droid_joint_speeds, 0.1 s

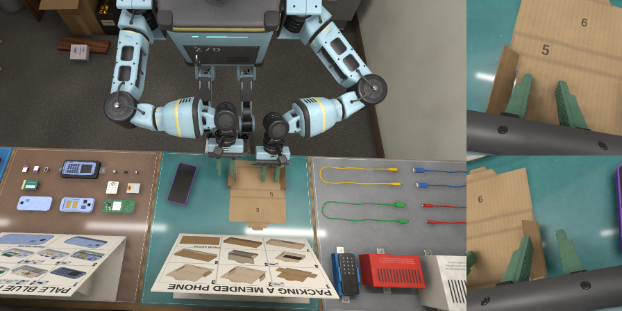R joints 102 11 -88 103 -139 94 91, 523 20 63, 58 -1 -82, -1 -100 1, 32. L joints 95 45 -87 120 -144 78 79, 528 176 17, 58 -1 -82, -1 -100 0, 32. Torso joints 403. Base. Camera 816 50 932, -38 -1 -93, -1 100 0

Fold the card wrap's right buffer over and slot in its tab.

[-0.03, -0.18, -0.02, -0.16, -0.04, 0.00, 0.02, 0.71, 0.00, 0.00, 0.00, 0.00, 0.00, 0.00, 0.00, 0.71, 0.000, 0.000, 0.000, 0.00]
